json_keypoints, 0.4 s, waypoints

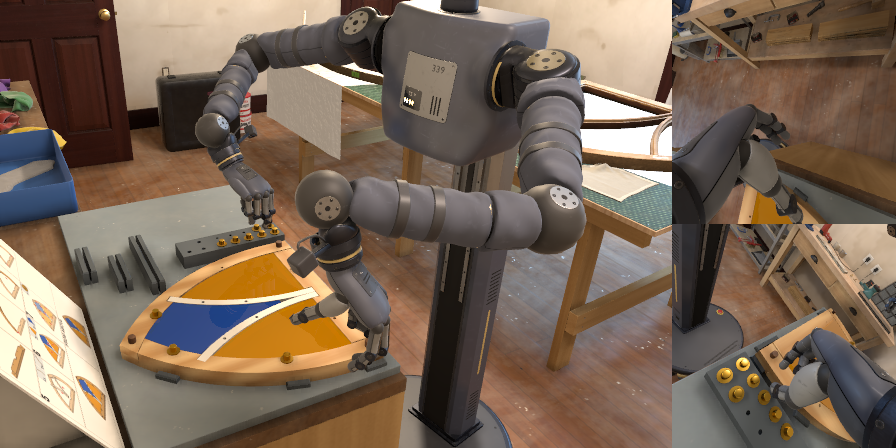R 352 -248 98, 0 3 -100, -26 97 3, 11, tips 15 28 125, 15 65 125, 6 44 74, -10 40 66, -22 39 60. L 585 290 200, 18 -29 -94, 49 -80 34, 84, tips 3 26 116, 21 -73 126, 2 -74 126, -10 -40 67, -22 -39 60. Base. Camera 1041 787 761, -59 -66 -47, -76 65 3
{"right": {"points": [352.4, -252.2, 217.9, 356.0, -263.3, 97.4, 347.9, -233.0, 98.5], "thumb": [15.3, 27.9, 124.6], "index": [15.4, 65.0, 125.0], "middle": [6.2, 43.5, 74.4], "ring": [-9.8, 40.3, 65.9], "little": [-21.7, 39.1, 59.8]}, "left": {"points": [563.2, 324.4, 313.2, 610.4, 248.0, 218.1, 559.2, 331.3, 182.7], "thumb": [3.3, 25.6, 115.6], "index": [21.0, -73.0, 125.6], "middle": [2.3, -73.8, 126.2], "ring": [-9.8, -40.2, 66.6], "little": [-21.7, -39.3, 59.6]}, "base": [0.0, 0.0, 0.000]}

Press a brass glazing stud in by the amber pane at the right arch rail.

{"right": {"points": [328.3, -298.2, 187.2, 332.0, -308.9, 66.7, 322.3, -279.3, 67.8], "thumb": [15.3, 28.3, 124.7], "index": [15.2, 65.4, 125.0], "middle": [6.1, 44.1, 74.4], "ring": [-9.8, 40.3, 66.0], "little": [-21.5, 39.1, 59.8]}, "left": {"points": [563.4, 324.6, 313.5, 610.5, 248.6, 218.2, 559.6, 331.4, 183.0], "thumb": [2.6, 25.4, 115.1], "index": [20.9, -72.8, 125.6], "middle": [2.3, -73.6, 126.2], "ring": [-9.9, -40.6, 66.3], "little": [-21.2, -39.2, 58.9]}}
